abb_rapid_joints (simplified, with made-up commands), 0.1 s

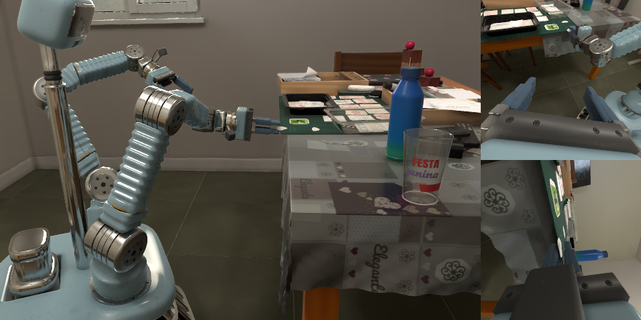R joints -39 26 9 104 -106 81 23, 574 -35 6, 90 -43 -11, 10 -4 99, 16. L joints -6 -28 -14 103 24 72 107, 355 280 75, 57 -63 -53, -78 -62 -11, 94. Torso joints 144. Camera 36 -1157 345, 33 88 -34, 93 -36 -2
T_ROB_R: MoveAbsJ [-38.5,26.2,9.1,104.4,-106.3,81.1,23.1], v10, fine, tool0;
T_ROB_R: g_MoveTo 16.4;
T_ROB_L: MoveAbsJ [-5.6,-28.0,-14.5,103.1,24.4,71.5,107.4], v10, fine, tool0;
T_ROB_L: g_MoveTo 94.0;
Set_torso [143.6];

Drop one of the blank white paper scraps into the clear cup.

T_ROB_R: MoveAbsJ [-38.6,26.2,9.1,104.3,-106.3,81.1,23.0], v10, fine, tool0;
T_ROB_R: g_MoveTo 0.0;
